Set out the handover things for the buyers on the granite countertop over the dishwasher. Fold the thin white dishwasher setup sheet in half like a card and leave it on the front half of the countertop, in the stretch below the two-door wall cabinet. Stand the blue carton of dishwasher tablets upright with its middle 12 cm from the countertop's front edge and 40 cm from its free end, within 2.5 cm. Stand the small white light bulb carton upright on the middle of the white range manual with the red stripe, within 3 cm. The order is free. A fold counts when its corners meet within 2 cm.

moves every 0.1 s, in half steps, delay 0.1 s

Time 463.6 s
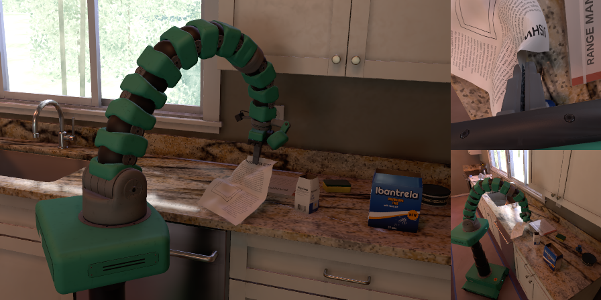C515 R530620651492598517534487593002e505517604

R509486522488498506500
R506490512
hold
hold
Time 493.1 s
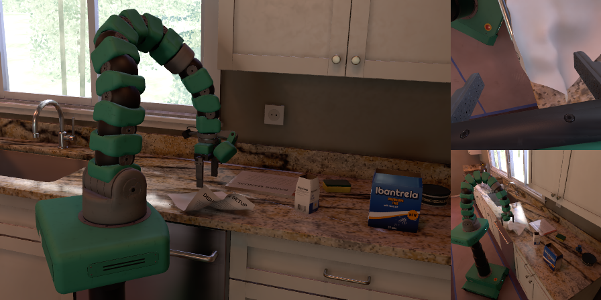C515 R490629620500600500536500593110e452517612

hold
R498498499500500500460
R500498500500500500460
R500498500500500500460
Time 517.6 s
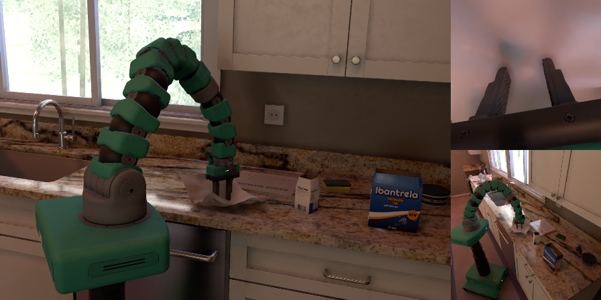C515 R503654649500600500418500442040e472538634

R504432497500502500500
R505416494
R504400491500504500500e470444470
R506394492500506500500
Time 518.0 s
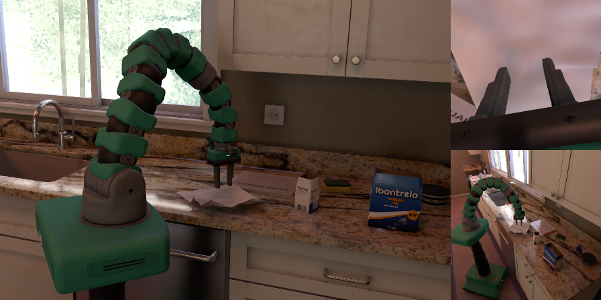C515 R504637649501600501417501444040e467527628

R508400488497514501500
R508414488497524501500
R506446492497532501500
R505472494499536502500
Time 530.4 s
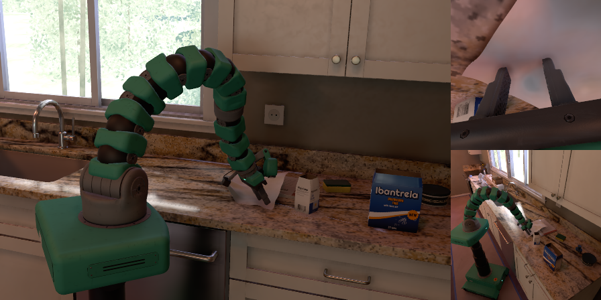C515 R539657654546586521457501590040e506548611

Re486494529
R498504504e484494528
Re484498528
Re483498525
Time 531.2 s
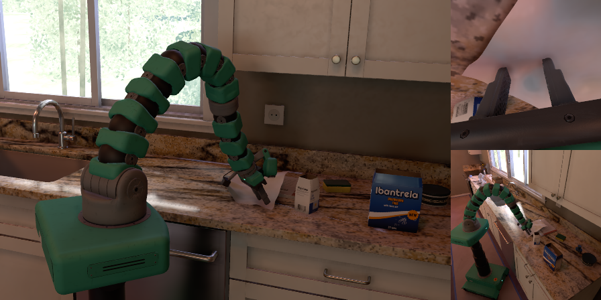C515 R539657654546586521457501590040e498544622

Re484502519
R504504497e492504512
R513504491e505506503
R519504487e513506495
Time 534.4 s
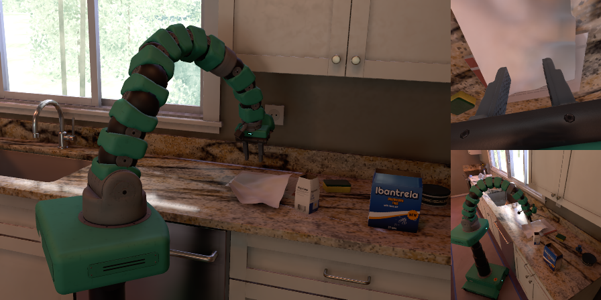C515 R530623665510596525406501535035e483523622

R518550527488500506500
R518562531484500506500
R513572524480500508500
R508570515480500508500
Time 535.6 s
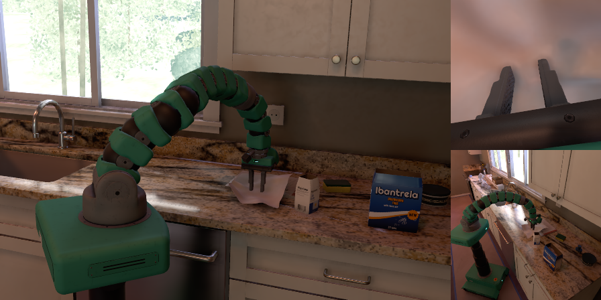C515 R535655671500600500406500535030e503554633

R498520499
R498516499
hold
R500508500
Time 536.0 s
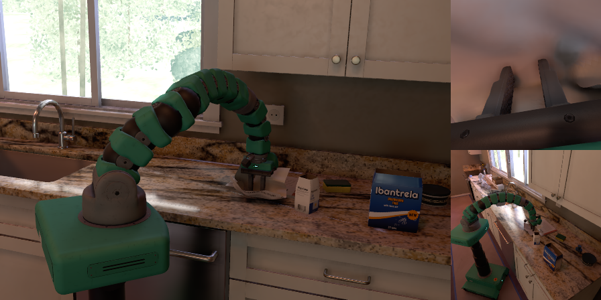C515 R534658671500600500406500535030e504556633

hold
hold
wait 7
R502504505499502502500
R504504511501502503500
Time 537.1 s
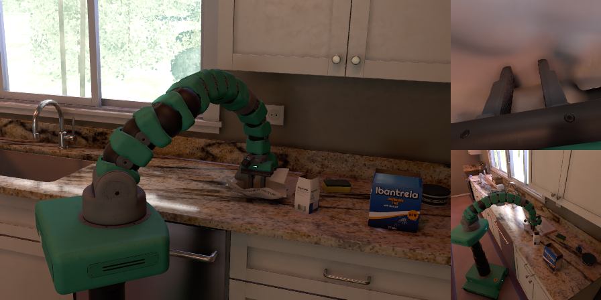C515 R534659671500600500406500535030e505557633

R505504513501500503500
R503504512502500505500
R502504510
R501504503
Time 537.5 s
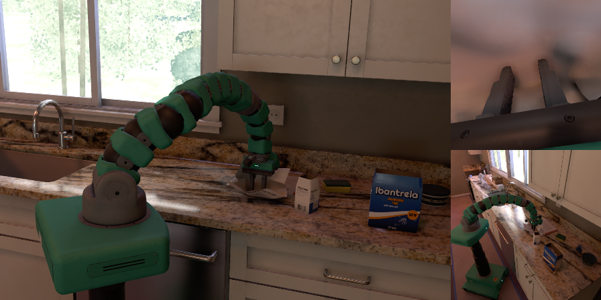C515 R535658674497600501406497535030e508558633

hold
hold
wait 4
R489504504500500500540
R479504507500500500540e487508500
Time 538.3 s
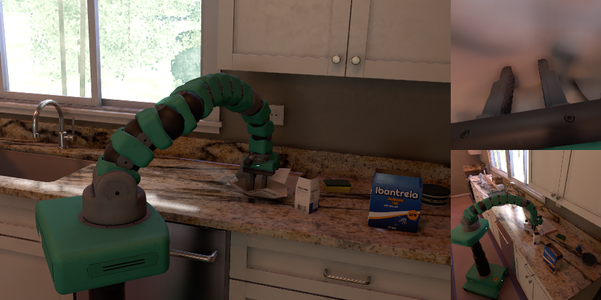C515 R535658674497600501407497535030e507558634

R473502509502498501540e486506502
R477502507501500503536
R484504506
hold
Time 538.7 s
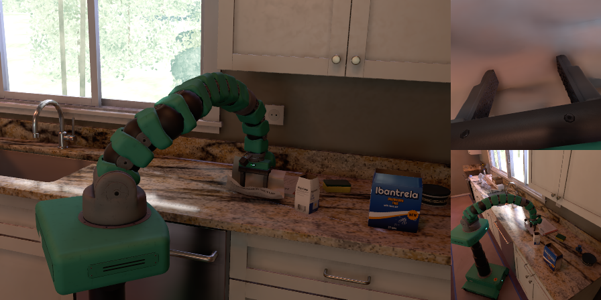C515 R531658676498600501406498535073e503558635

hold
hold
hold
hold
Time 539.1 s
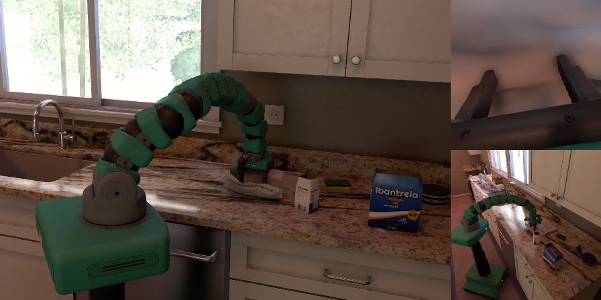C515 R531658676498600501406498535073e503558635

hold
hold
R488504503500500500537
R480504506499500497500
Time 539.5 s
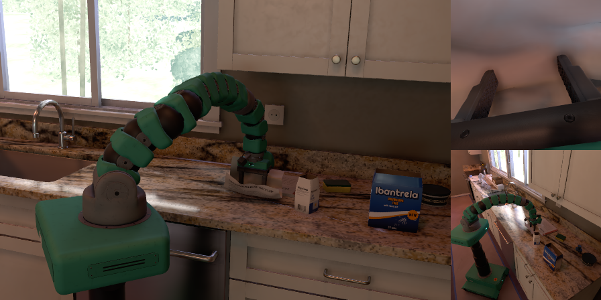C515 R530658676498600501407498535073e502558635

R474504508
R476504508
R483504507
hold
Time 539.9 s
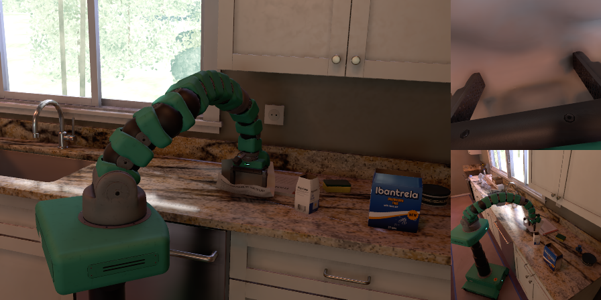C515 R526658678500600500407500535108e498557637

hold
hold
hold
hold
hold
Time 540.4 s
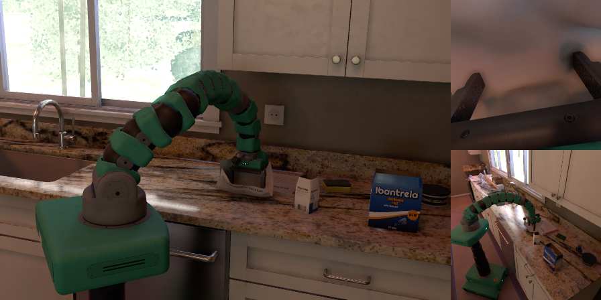C515 R526658678500600500407500535109e499557637

R498504499
hold
hold
R498502499499500497500
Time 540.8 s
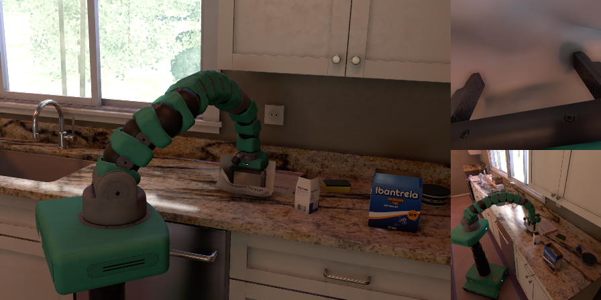C515 R526658678499600500406499535109e499557637

R498500499496500494500
R500498500495500491500
R501496498496500489500
R501496498495500487500
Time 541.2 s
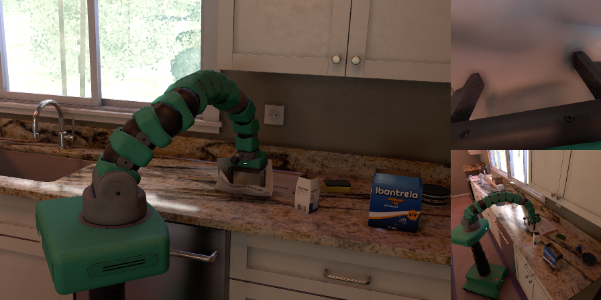C515 R526658678503600498406504535110e496557638

R501496498495500487500
R501496498495500487500
R501496498497500488500
R501498498497500492500
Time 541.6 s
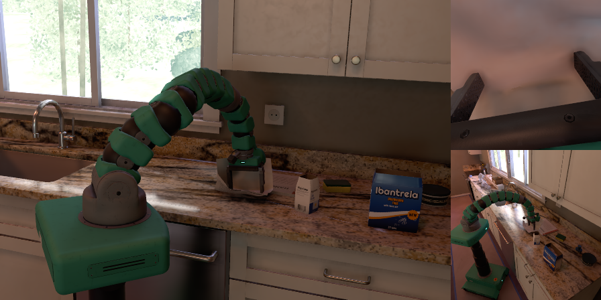C515 R526657678511599496407512535110e491556639

hold
hold
hold
R493504501499500497490
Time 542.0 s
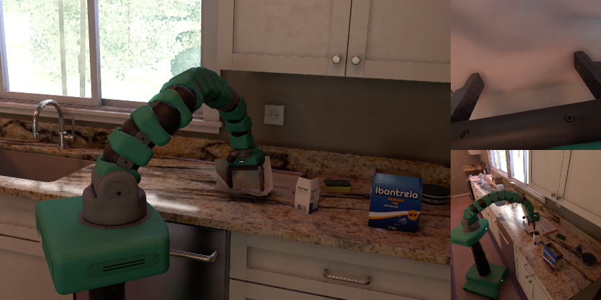C515 R526656678513599495407513535110e490556639

R487508505499500497490
R482510505499500497490
R484512506499500497490
R488512503499500497490
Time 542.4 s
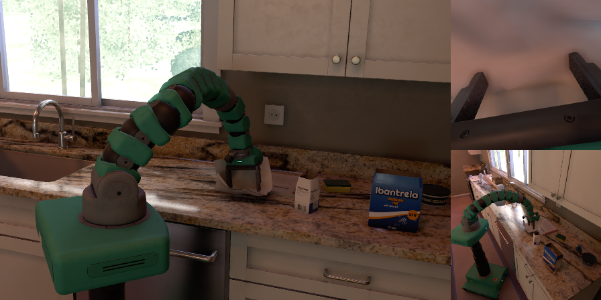C515 R523657679512599496407513535091e489556640

R493510501499500497490
R498510499497502496490
R501508498498502495490
R501508498500500496490
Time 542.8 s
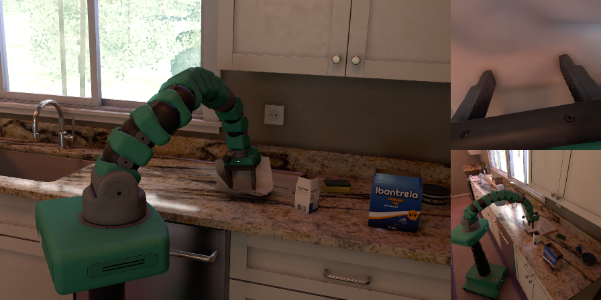C515 R522657679512599495407513535070e488556641

R501508498499500497490
R501508498497500496490
R503506499498500495490
R501506498500500496490
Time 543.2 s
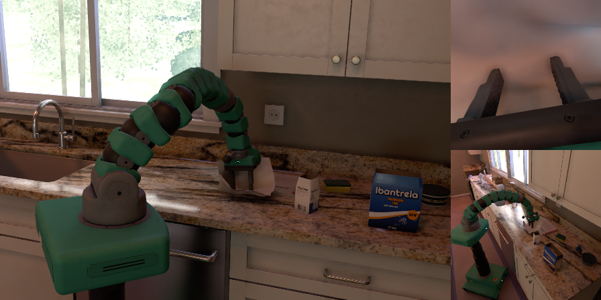C515 R522657679512599495407513534051e488556641

R501506498499500497490
R501506498499500497490
R501504498499500497490
hold
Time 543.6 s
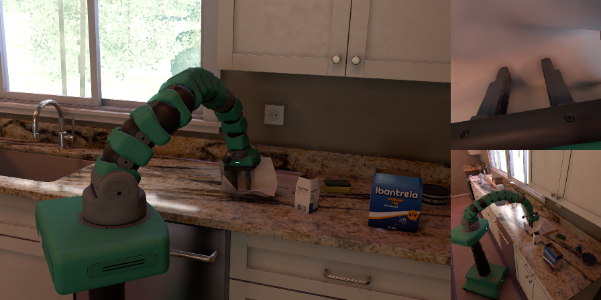C515 R522657679513599496407514534038e488556641

hold
hold
hold
hold
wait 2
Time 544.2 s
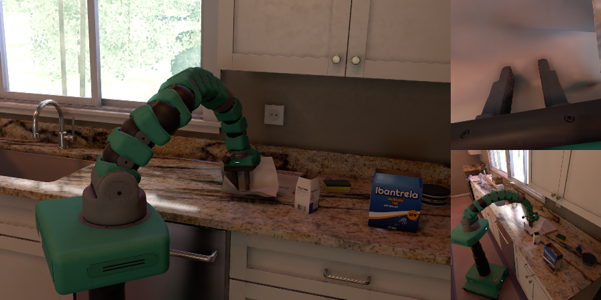C515 R522658679513599495407514534031e487556641

R501504498500502500500
R501504498501502503500
R501504498502500505500
R501506498503500508500
R501506498503500508497
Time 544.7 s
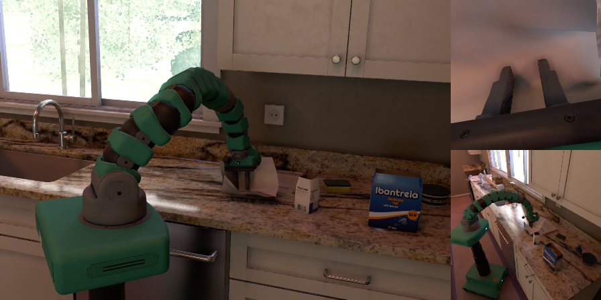C515 R522658679510599497407511535031e490556640

R499504497503500508509
R499504497503500508500
R499504497503500508500
R498504495503500508500
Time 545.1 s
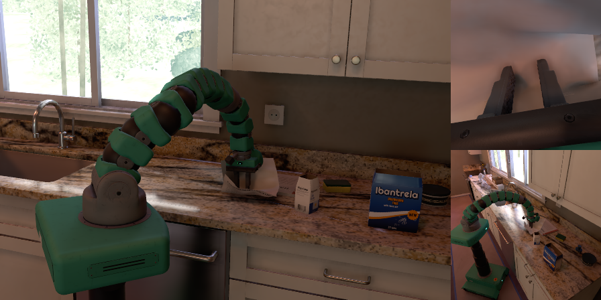C515 R522658679503600499406503535030e494556638

R493504481
R490504464499498502500
R491504449498496499500
R493504441498492499500e468476498
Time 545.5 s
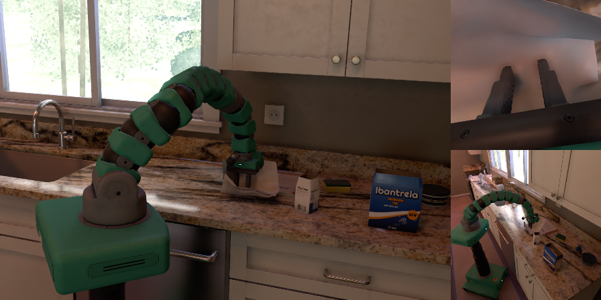C515 R521658674500600500406500534030e491554636

R491506436498488499500e469474500
R488506432498484499500
R490506429498482499500
R491506431498482499500
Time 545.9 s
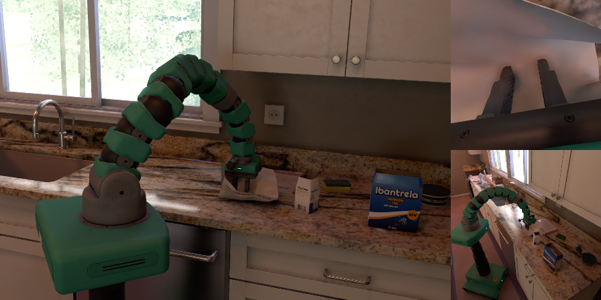C515 R519658660500600501403500525030e485548635

R493506441496484500500
R494506453496488500500
R498506472
hold
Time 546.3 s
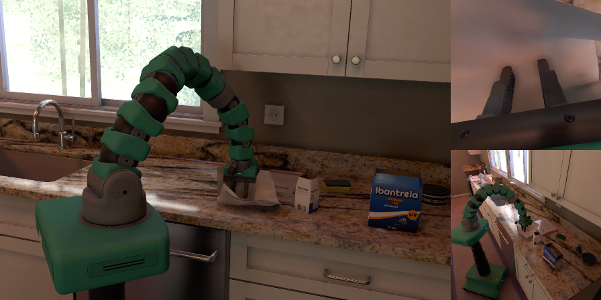C515 R518658650500600501401500515030e484545632

hold
hold
R499504497
R499494497
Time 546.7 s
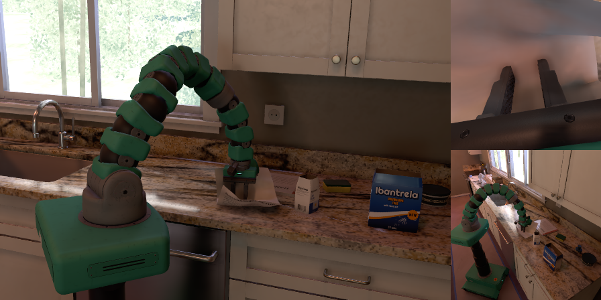C515 R518658649500600500401500515030e484545633

R499480497
R499470497
R499464497
R499452497
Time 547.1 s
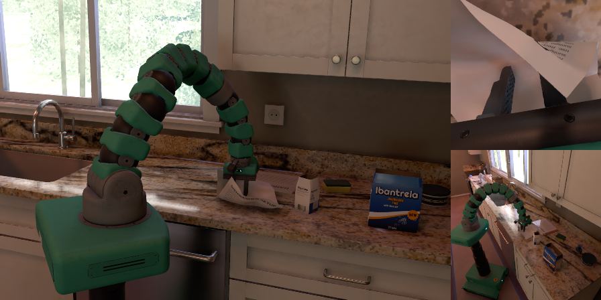C515 R518654649501600500401501515030e482541631

R500436496
R499414493500502500500
R502398492500504500500
R501390489497506501500
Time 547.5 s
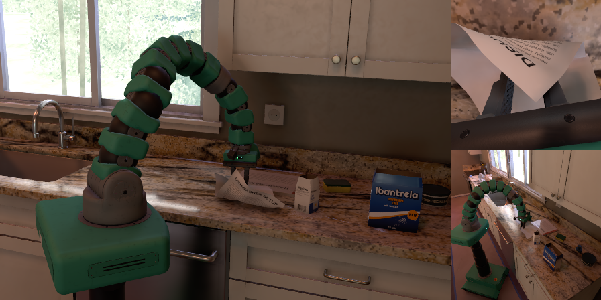C515 R518639648501600501401501516030e477529627

R502390487498510499500
R500414487499520502500e475460477
R502440487499530502500e484476483
R502466487497536501500
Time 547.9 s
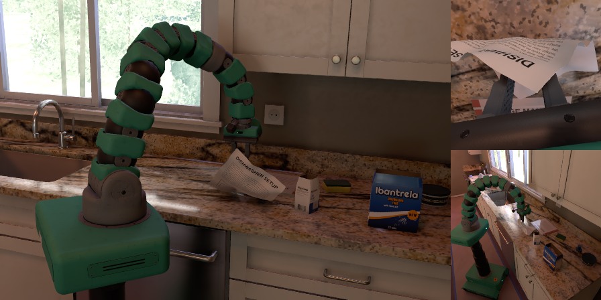C515 R518620646501600501403501525030e472520622

R500480487497538501500
R500484487499538502500
R500484487500538500500
R500484487500538500500
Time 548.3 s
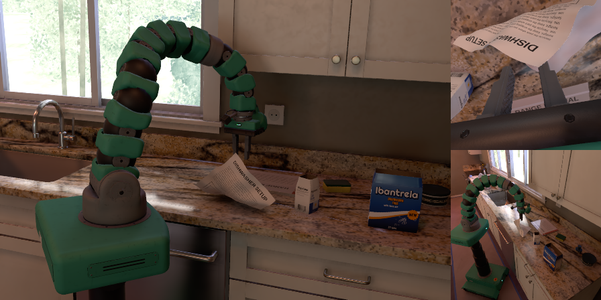C515 R518614643500600500415500553030e470518620

R500484487500538500500
R502486487500538500500
R501488489500538500500
R500490491499538502500
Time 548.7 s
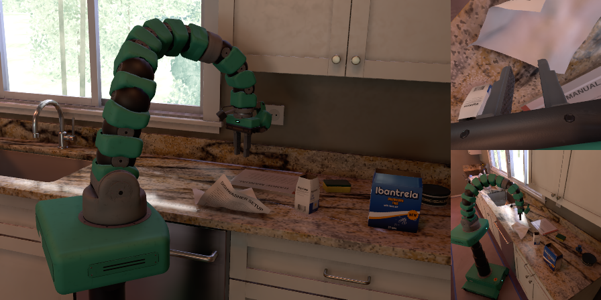C515 R518611640500600500434500575030e469516618

R500492491499538502500
R497494492499538502500
R497496492498538504500
R496496494498538504500
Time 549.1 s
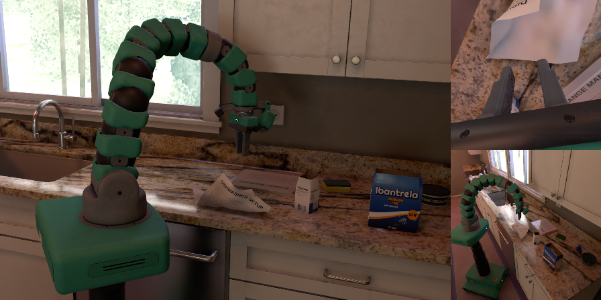C515 R518610638499600500459500591030e469517618

R498496495499536502500
R498494495499536502500e496508500
R499494493499538502500
R499496493499538502500
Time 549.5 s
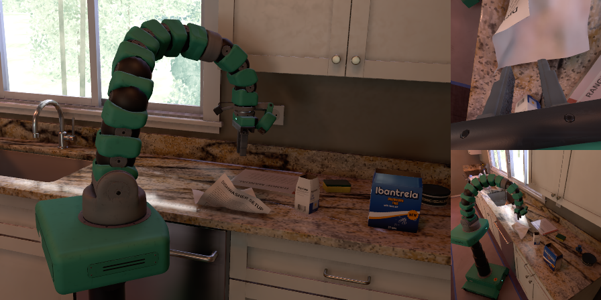C515 R518610637497600500482500598030e469517618

R498496495499536502500
R498496495499534502500
R497496496499530502500
R497496496499522502500
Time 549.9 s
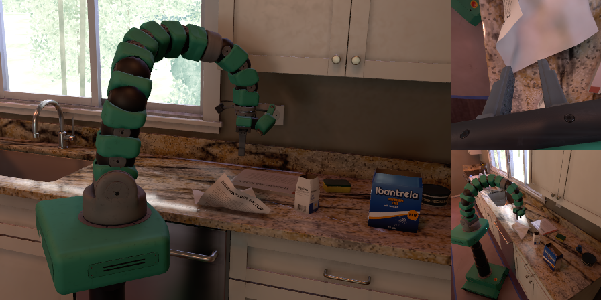C515 R518610636496600500513500599030e469518617

R499496497499514502500
R499496497500508500500
hold
hold
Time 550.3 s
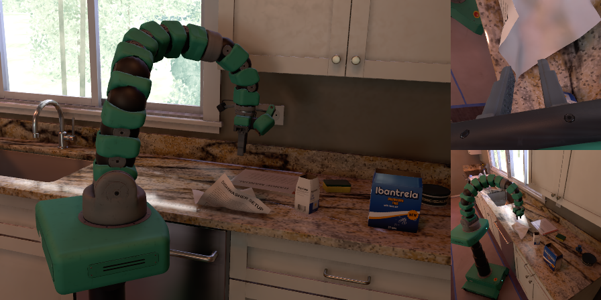C515 R518609636495600501523501597030e469517617

hold
R502506492504500506520
R507514481508498511500
R513522468513498515500
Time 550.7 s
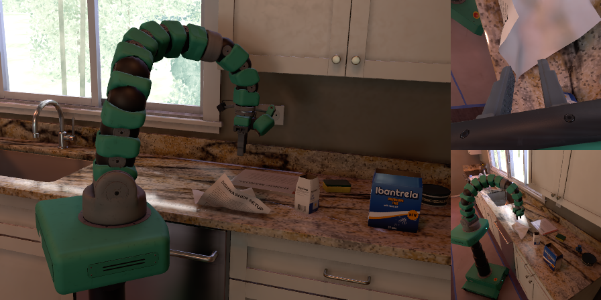C515 R518610634492600502523499597049e473517615

R514526462515498520500
R520532454517496524500
R524538450519496525500
R522542449521496526500
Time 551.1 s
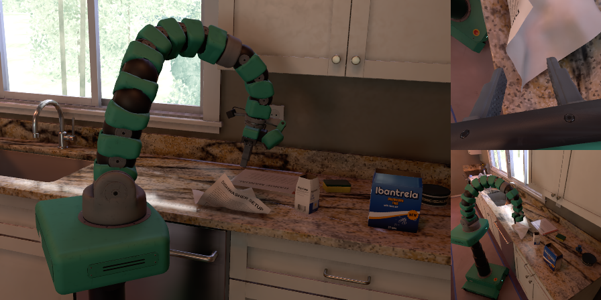C515 R522618626476596514521491597050e493518604

R516546452521496526500
R501556474513498519500e574546467
R485560495506500510500e537546498
R480550506503500504500
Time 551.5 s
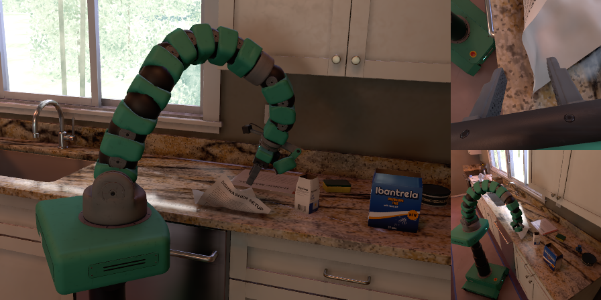C515 R524628618461589524521483596050e508524596

R484532506
R490512506
R496502503
hold
